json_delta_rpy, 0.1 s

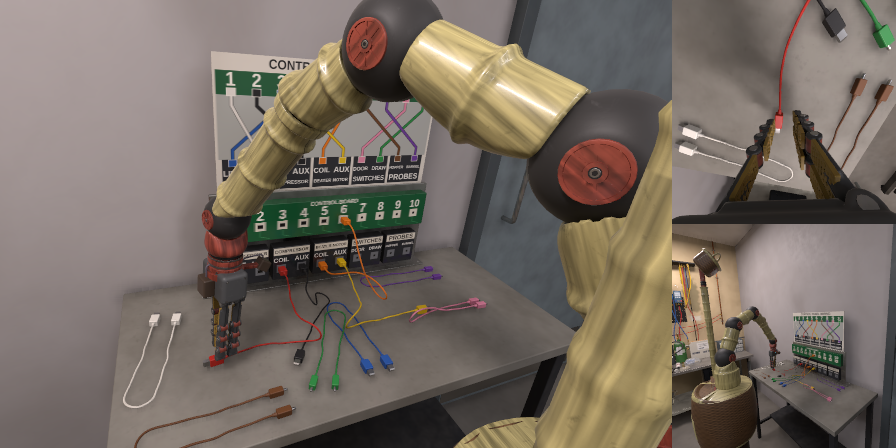R 536 382 59, -2 7 -100, -91 -41 -1, 29. Base. Camera -116 371 612, 87 -28 -40, -27 -96 8

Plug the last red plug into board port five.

{"arm": {"position": {"x": 1.1, "y": 0.9, "z": -1.0}, "rotation": {"roll": -0.8, "pitch": -0.1, "yaw": -0.5}, "grip": 0.19}}
